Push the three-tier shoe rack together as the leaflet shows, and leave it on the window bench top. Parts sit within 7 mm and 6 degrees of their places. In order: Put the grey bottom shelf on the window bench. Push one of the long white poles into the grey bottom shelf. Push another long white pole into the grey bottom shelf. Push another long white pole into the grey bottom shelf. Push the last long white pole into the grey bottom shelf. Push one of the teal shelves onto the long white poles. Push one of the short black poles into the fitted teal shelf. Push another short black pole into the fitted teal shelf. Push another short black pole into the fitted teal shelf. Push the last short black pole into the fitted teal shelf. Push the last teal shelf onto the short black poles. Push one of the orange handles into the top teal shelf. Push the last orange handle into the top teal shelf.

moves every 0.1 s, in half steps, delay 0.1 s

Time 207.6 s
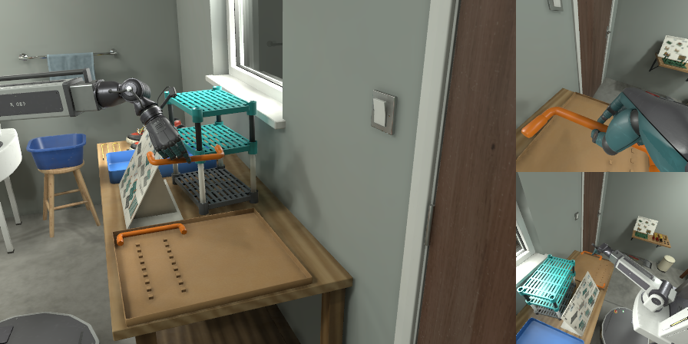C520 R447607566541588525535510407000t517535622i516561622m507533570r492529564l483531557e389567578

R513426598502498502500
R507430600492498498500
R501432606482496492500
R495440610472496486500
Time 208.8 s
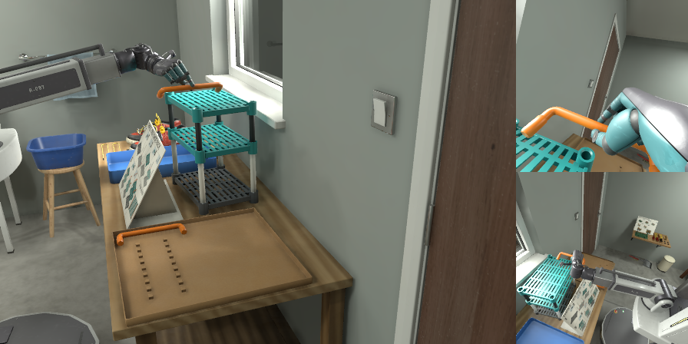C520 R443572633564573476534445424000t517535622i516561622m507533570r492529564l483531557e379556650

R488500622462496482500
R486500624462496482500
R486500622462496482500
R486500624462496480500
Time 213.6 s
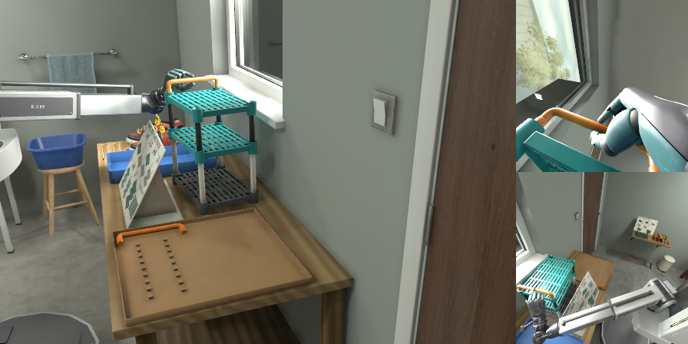C520 R432580714584498445500400503002t516531622i516563622m507533574r493529566l483530559e375604717

Rm500501505r499499506l499501508
Ri500504500r499500506l499501506
Ri500501500m499501506r500500505l500501504
R498500500r500501503l500501502
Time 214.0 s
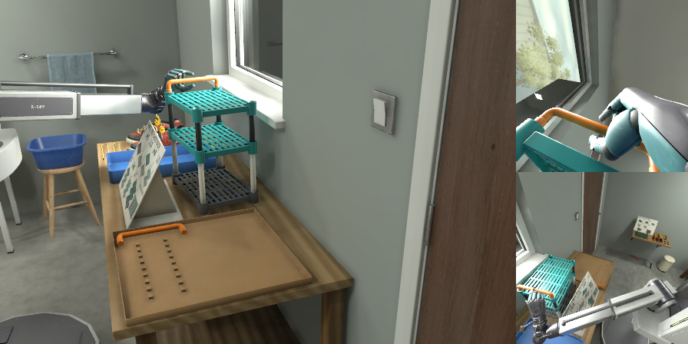C520 R432580714584498445500400503012t515525622i515570623m507534579r492529573l482531565e375604717

R492500504m499501505r500501502l500501502
R482498510500500502500m500501503r499502503l500501505
R472494514498498508500m500501502l500501505
R470486514496492516500m500501502r500501502
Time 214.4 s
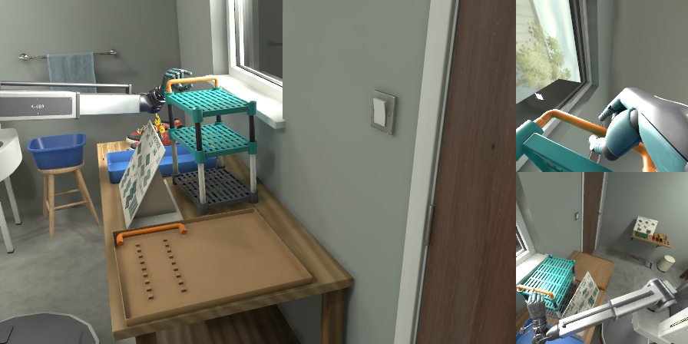C520 R429580715584499445501400504013t515525622i515570623m506535585r491530577l482532568e372604718

R474474506494486528500m500502502
R482464496493482540500
R488460490491480548500
R492458488491478550500
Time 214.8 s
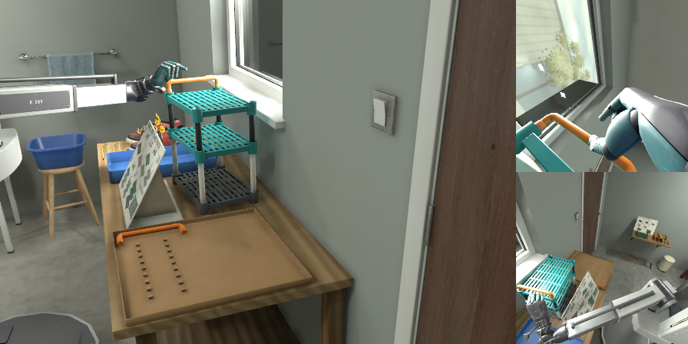C520 R424575717587517454524403510014t515525622i515570623m506536587r492531578l482532570e361592714

R492456488491478552500
R492456488491478552500
R494454488491476552500
R496458484491476550500
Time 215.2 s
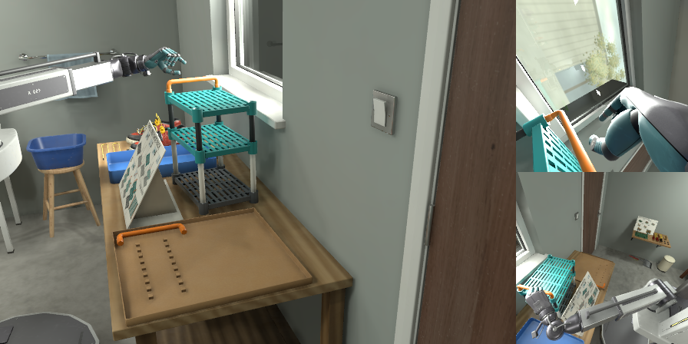C520 R422567715581547465556420523014t515525622i515570623m506537587r492531578l482532570e353569703

R498464478491476546500
R502476462489476540500
R509492434488474534500
R515510408488474526500
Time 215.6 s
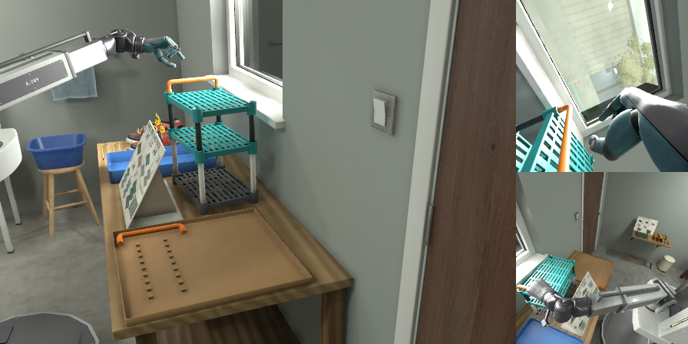C520 R421561709568569473573444540014t515525622i515570623m506537587r492531578l482532570e353547690

R519524390490474520500
R520532380490474518500
R520532378488472518500
R520532378488472516500
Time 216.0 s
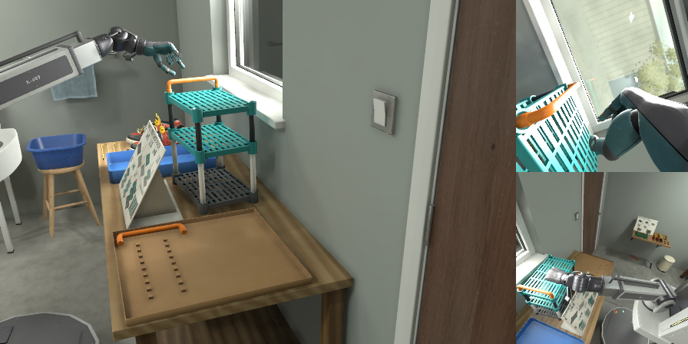C520 R424567686561577480570460559014t515525622i515570623m506537587r492531578l482532570e358545663

R522532378488474516500
R522532380488474518500
R522532380488472520500
R520532380488472518500
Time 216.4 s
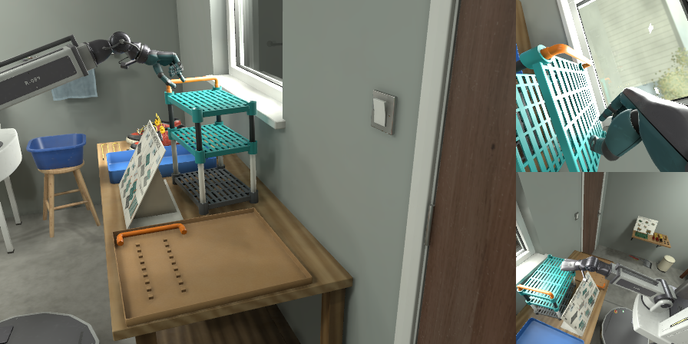C520 R428574660554583485561474575014t515525622i515570623m506537587r492531578l482532570e365546636

R522532378488474518500
R522532380488474518500
R522532380488474518500
R522532380486474520500
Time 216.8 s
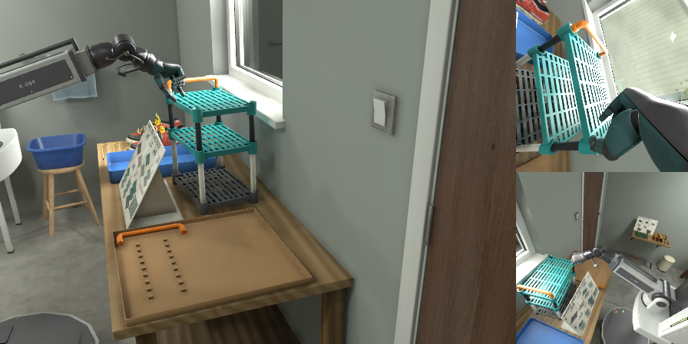C520 R432581634546588488547487587014t515525622i515570623m506537587r492531578l482532570e374546612

R522532380486474520500
R520534382488474520500
R519538388488476518500
R511548400488476514500
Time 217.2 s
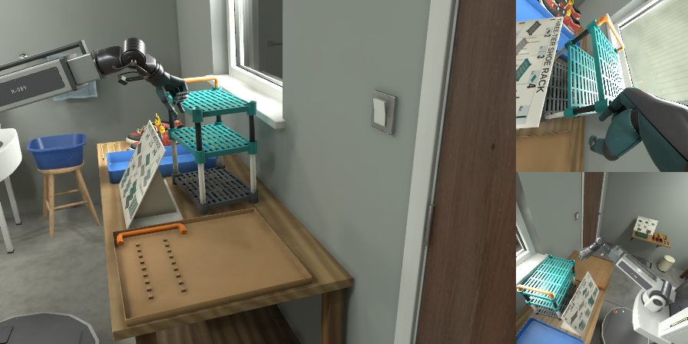C520 R436589608536593489530500596014t515525622i515570623m506537587r492531578l482532570e387547589

R495568424492476508500
R479588448496476502500
R466604470500476496500
R458610485504476492500
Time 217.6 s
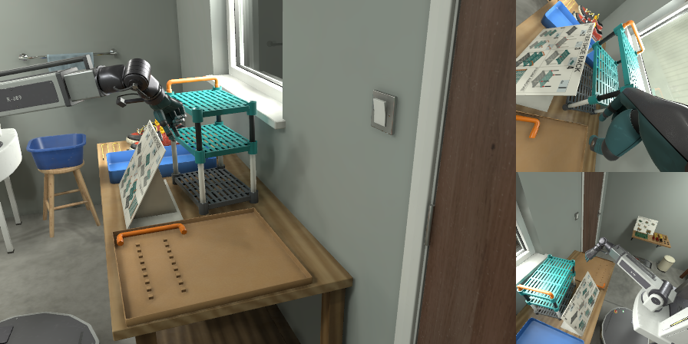C520 R433605594535593492511505599014t515525622i515570623m506537587r492531578l482532570e393556574

R456614489504478490500
R456616487504478490500
R456614487502476492500
R456616487502474492500
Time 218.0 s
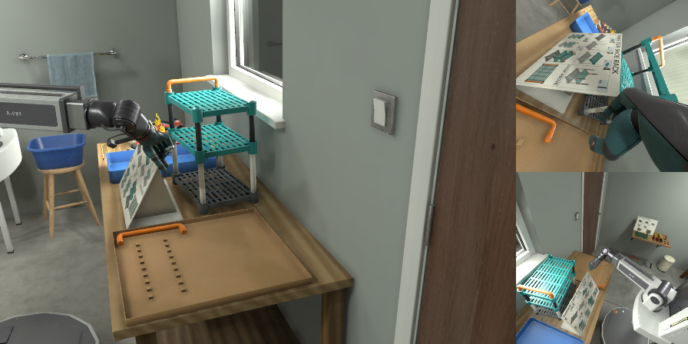C520 R423630591542591502494501600014t515525622i515570623m506537587r492531578l482532570e384578569

R456616489502474494500
R456616487502476494500
R458612487502476494500
R462606488502478496500
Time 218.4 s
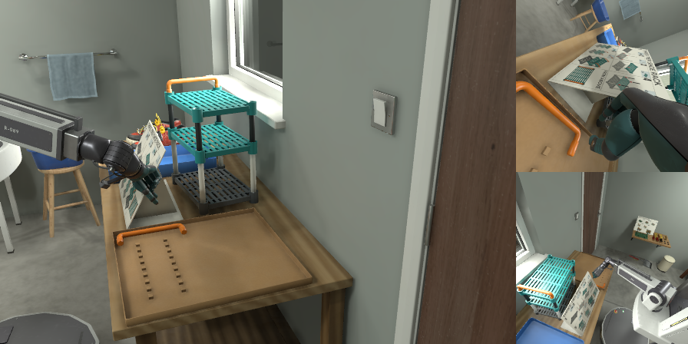C520 R414654589547588512476500597014t515525622i515570623m506537587r492531578l482532570e378599564

R472596492500484498500
R484578496500490498500
R494550498
R500526498
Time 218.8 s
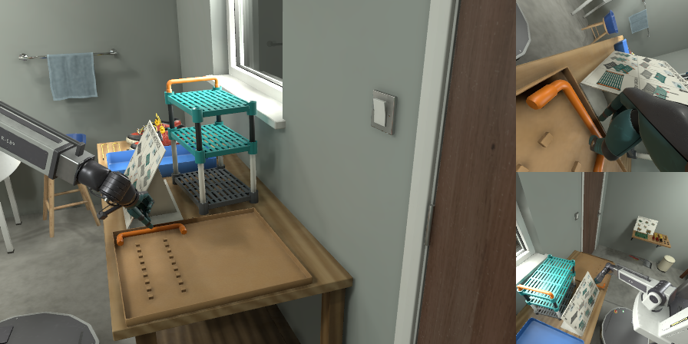C520 R408673588548586518465500594014t515525622i515570623m506537587r492531578l482532570e376617561

R502512500
hold
hold
hold
hold
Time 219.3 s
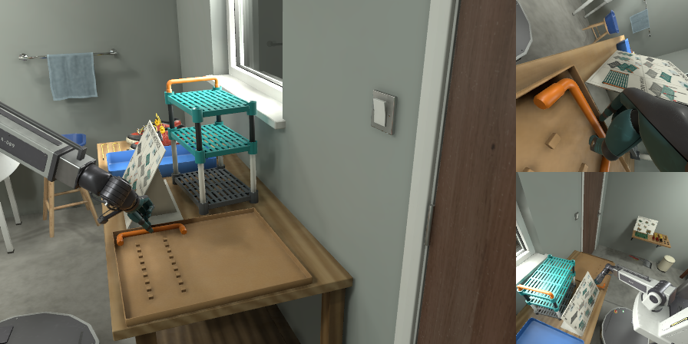C520 R408676588547586518465500594014t515525622i515570623m506537587r492531578l482532570e376620560

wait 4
R504502504
R506504506498500502500
R506510504
R504514500
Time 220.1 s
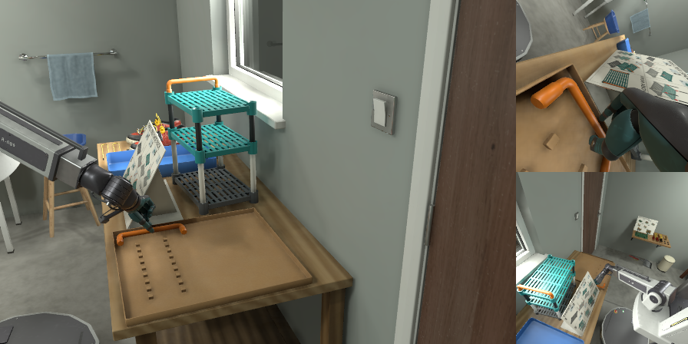C520 R409676589547587517465500594014t515525622i515570623m506537587r492531578l482532570e376620561

R504510494
R504504490
R506502486
R508502484i500499500
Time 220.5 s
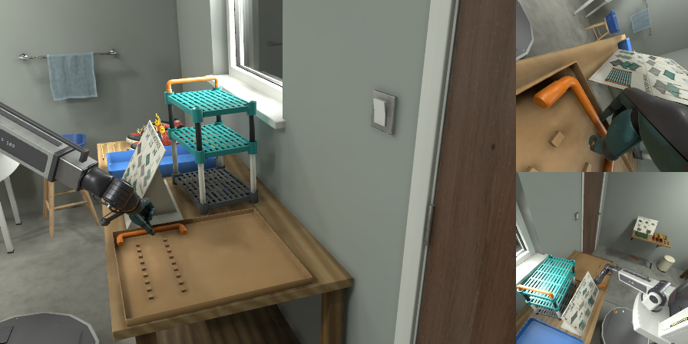C520 R409678587547587517465500594014t515525622i515571623m506537587r492531578l482532570e377622560

R508500486
R506500490
R504502494
R502500498
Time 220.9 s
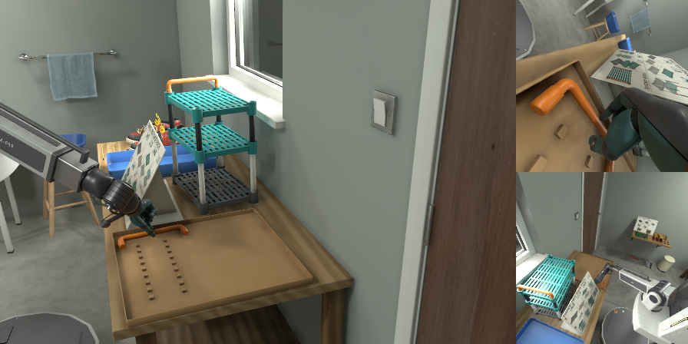C520 R410678585547587517465500594014t515525622i515570623m506537587r492531578l482532570e378622558

R502492500i501499500
R500486504t500503500i501497500
R494484520t500505499i501494499m500499499r500500499
R488486536t500509498i501490499m500498496r500499497l501499498
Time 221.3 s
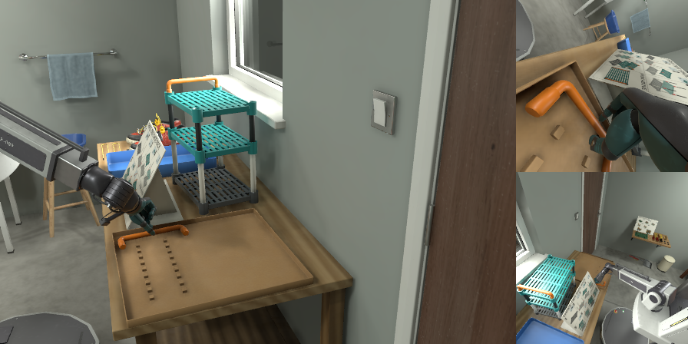C520 R410676585547587517465500594013t515525622i515569623m506537587r492531578l482532570e378620558

R490492528t499501500i499500500m500499500r500500499l500500501
R498498510m500500501l500500501
R502502502502500500500m500501502r500501501
Rt500498500i500502500
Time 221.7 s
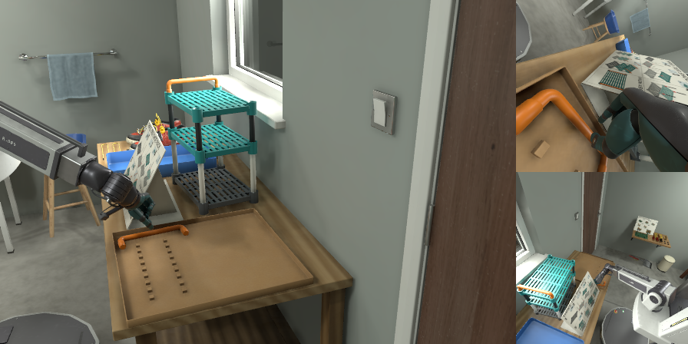C520 R408674590547587517465501594006t515529622i515565623m506535586r492531578l482532570e376619562

R502500500
hold
R502500498500498500500
R500500490500490500500
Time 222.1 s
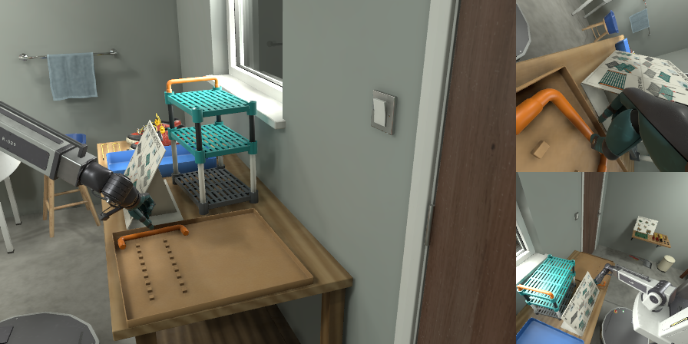C520 R408675590547587517465500594009t515527622i515567623m506536587r492532578l482532571e376619562

R500500484500484500500
R500504488500488500500
R502510494
R502516498
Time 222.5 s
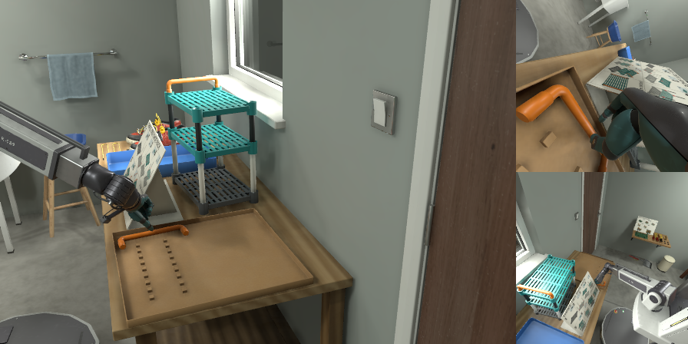C520 R408675588545587521458500591009t515527622i515567623m506536587r492532578l482532571e379619560

R502520500
R500518500
R500516500
R502512500
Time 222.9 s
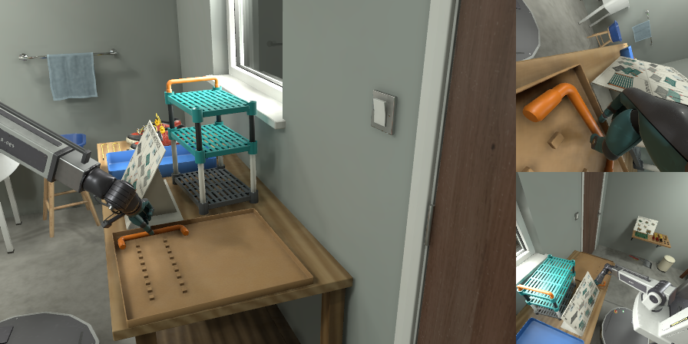C520 R408679587545587521458500591009t515527622i515567623m506536587r492532578l482532571e379622559

R502508500
R502504500
hold
Rt500502500i500502500
Rt500505500i500498500
Ri500498500
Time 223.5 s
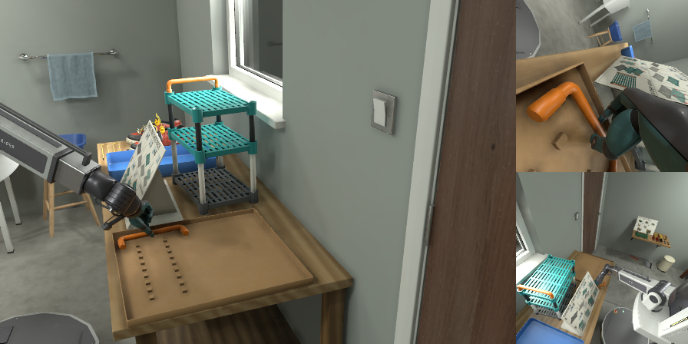C520 R408680588545587521458500591009t515528622i515567623m506536587r492532578l482532571e379624559

Rt500505500i500498500
Rt500504500i500497500
Rt500504500i500497500
Rt500504500
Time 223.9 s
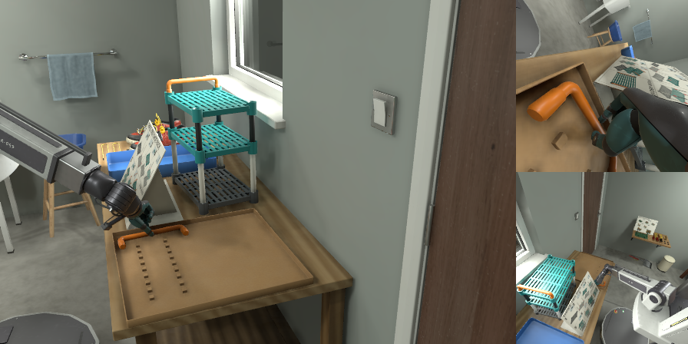C520 R408680588545587521458500591003t515533622i515566623m506536587r492532578l482532571e379624559

Rt500504500i501496499
Rt500502499
Rt501507497i501491498m500499497r500499497l501500498
Rt502511495i502487497m500498496r500499496l502499496
